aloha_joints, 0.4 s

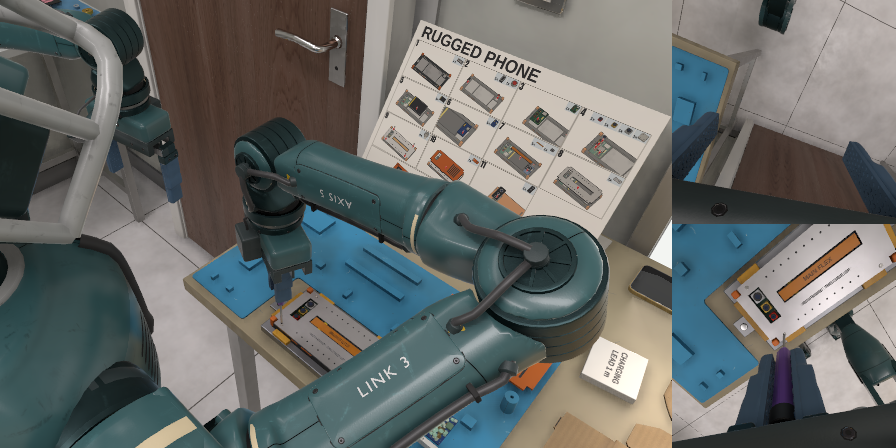R joints 117 24 -99 119 -68 81 115, 323 -37 945, 1 0 -100, -40 -92 -1, 14. L joints 132 63 -108 132 117 -93 77, 305 231 982, 0 1 -100, -18 98 1, 110. Torso joints 291. Base. Camera 15 -400 1495, 55 49 -68, 68 -73 3
[2.309, 1.103, -1.888, 2.308, 2.036, -1.626, 1.346, 1.00, 2.034, 0.411, -1.721, 2.076, -1.184, 1.407, 2.009, 0.12, 0.291, 0.000, 0.000, 0.000]

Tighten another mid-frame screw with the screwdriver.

[2.309, 1.104, -1.887, 2.307, 2.037, -1.627, 1.346, 1.00, 2.057, 0.405, -1.720, 2.062, -1.151, 1.420, 2.168, 0.00, 0.290, 0.000, 0.000, 0.000]
